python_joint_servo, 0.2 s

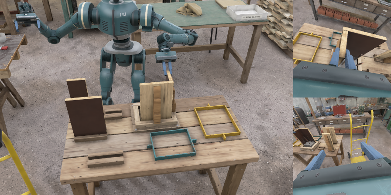R joints 1 54 61 111 -79 88 -27, 372 -470 429, 84 45 -28, 50 -86 10, 110. L joints 45 67 -34 116 -141 74 52, 552 390 290, 79 20 -58, 25 -97 0, 19. Torso joints 381. Base. Camera 1740 432 1063, -78 -11 -62, -13 99 -1
right.servo_j([0.024, 0.944, 1.065, 1.942, -1.376, 1.541, -0.479])
right.gripper.move(0.110)
left.servo_j([0.788, 1.175, -0.587, 2.018, -2.468, 1.292, 0.906])
left.gripper.move(0.019)
torso.move(0.381)
base.move(0.000, 0.000, 0.000)

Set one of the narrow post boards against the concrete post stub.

left.gripper.move(0.038)
